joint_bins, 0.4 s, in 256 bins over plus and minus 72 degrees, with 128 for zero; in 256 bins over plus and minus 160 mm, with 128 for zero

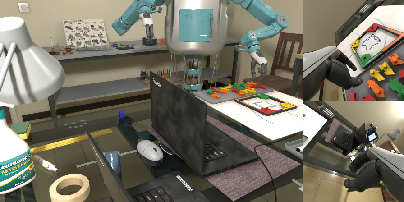R joints 36 46 -24 131 46 -94 33, 439 -230 290, 0 0 -100, 97 26 0, 31, tips 15 24 124, 24 70 125, 6 70 125. L joints -5 59 -31 129 1 -81 93, 332 350 89, 2 0 -100, -79 -61 -1, 12, tips 15 -27 124, 15 -65 126, 7 -44 74. Torso joints 364. Base. Camera 1711 6 469, -91 -16 -37, -17 99 -1

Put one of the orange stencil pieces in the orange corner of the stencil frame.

128 128 128 128 128 128 128 85 128 128 128 128 128 128 128 128 128 99 128 126 138 107 116 161 33 128 128 128 128 128 128 128 128 128 127 128 128 128
